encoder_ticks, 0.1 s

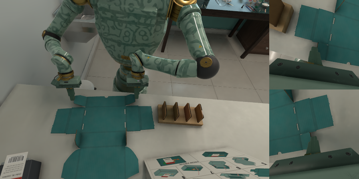R joints 26 44 -38 121 66 -100 63, 449 -219 50, 40 11 -91, 27 -96 0, 0. L joints 82 27 -114 130 73 -109 163, 357 112 48, 41 9 -91, 26 -97 2, 0. Torso joints 346. Base. Camera 759 158 682, -57 -8 -82, -21 98 5
2349,2545,1618,3422,2793,912,2768,0,2982,2358,746,3525,2882,807,3897,0,346,0,0,2048

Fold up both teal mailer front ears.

2373,2524,1612,3444,2854,890,2791,0,2988,2339,787,3522,2872,840,3871,0,345,0,0,2048
